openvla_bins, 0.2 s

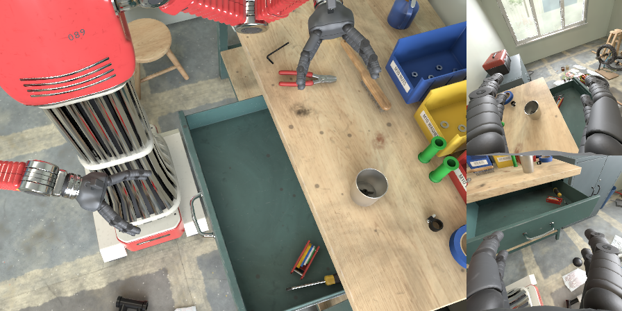R -237 117 1037, 86 28 42, -10 92 -39, 126, tips 18 -74 147, 18 74 147, -18 74 147, -18 -74 147. L 211 -162 838, 8 99 -15, -97 11 22, 126, tips 18 74 147, 18 -74 147, -18 -74 147, -18 74 147. Camera 1929, 0 -43 -90

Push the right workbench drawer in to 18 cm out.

147 136 168 124 119 130 255 128 128 128 128 128 128 128 128 128 128 128 128 128 128 128 128 128 128 255 128 128 128 128 128 128 128 128 128 128 128 128
